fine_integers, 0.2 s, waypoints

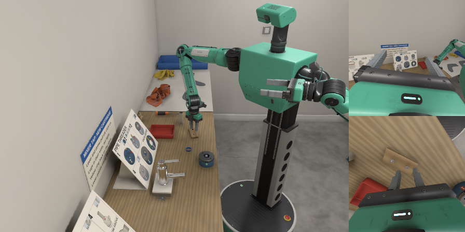R 283 -384 917, 0 1 -100, -15 99 1, 34. L 482 241 1491, 42 -91 -7, -91 -41 -7, 110. Base. Camera 1274 736 1899, -51 -69 -51, -79 61 -4
28310,-38389,91689,-2296,31314,139,3426,48172,24100,149117,15614,-10791,15210,11000,0,0,0

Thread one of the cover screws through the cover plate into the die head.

28386,-38339,90285,-2302,31409,124,2426,48136,24102,149131,15607,-10795,15220,11000,5,0,2
